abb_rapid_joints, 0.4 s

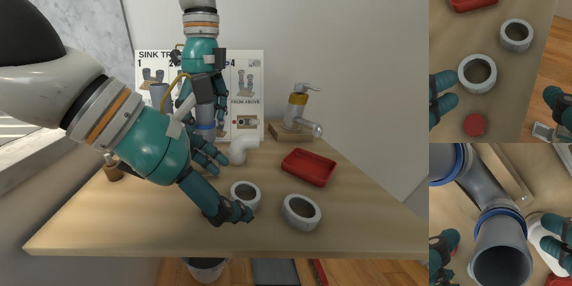R joints 91 22 -66 69 -99 93 -81, 512 26 131, 1 0 -100, 82 -57 1, 73, tips 0 -46 146, 12 44 147, -12 44 146. L joints 57 51 -62 130 -127 51 -73, 355 -16 95, 21 -67 -71, -95 -31 1, 77, tips 0 48 145, 12 -46 146, -12 -47 146. Torso joints 478. Base. Head 1 31. Camera 198 1 256, 86 1 -51, 1 -100 0
T_ROB_R: MoveAbsJ [91.0,21.8,-66.2,69.1,-99.2,92.8,-80.9], vmax, fine, tool0;
T_ROB_R: g_MoveTo 73.3;
T_ROB_R: Set_thumb [0.0,-46.1,145.5];
T_ROB_R: Set_index [11.5,44.2,146.6];
T_ROB_R: Set_middle [-11.5,44.4,146.4];
T_ROB_L: MoveAbsJ [56.7,51.2,-62.4,129.7,-126.7,51.2,-73.1], vmax, fine, tool0;
T_ROB_L: g_MoveTo 77.3;
T_ROB_L: Set_thumb [0.0,47.8,145.0];
T_ROB_L: Set_index [11.5,-46.3,146.2];
T_ROB_L: Set_middle [-11.5,-46.9,146.5];
Set_torso [478.3];
Set_base [0.0,0.0,0.0];
Set_head [0.5,30.6];

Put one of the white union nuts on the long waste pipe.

T_ROB_R: MoveAbsJ [92.3,22.1,-65.7,69.0,-98.3,93.8,-81.0], vmax, fine, tool0;
T_ROB_R: g_MoveTo 77.6;
T_ROB_R: Set_thumb [0.0,-48.2,145.4];
T_ROB_R: Set_index [11.5,46.6,146.4];
T_ROB_R: Set_middle [-11.5,46.9,146.2];
T_ROB_L: g_MoveTo 77.7;
T_ROB_L: Set_thumb [0.0,48.0,145.1];
T_ROB_L: Set_index [11.5,-46.1,146.0];
T_ROB_L: Set_middle [-11.5,-47.2,146.5];
Set_base [0.0,-0.1,0.0];
